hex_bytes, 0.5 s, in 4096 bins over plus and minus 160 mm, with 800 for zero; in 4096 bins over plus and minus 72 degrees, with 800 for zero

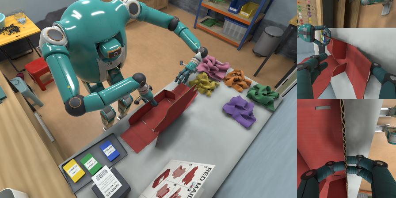R 30 816 593, 28 95 10, -71 14 69, 0, tips 0 -10 128, 12 5 129, -12 5 129. L 210 781 727, -57 55 -61, 36 84 41, 89, tips 0 54 145, 12 -52 146, -12 -53 147. Base. Camera 1633, 1 79 61, 100 -2 0

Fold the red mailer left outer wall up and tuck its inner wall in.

80480680E80E7FB7FCFFF80080D7E98008008008008028108335AD85E94272D79A4B0800800800800800800800800800800800800
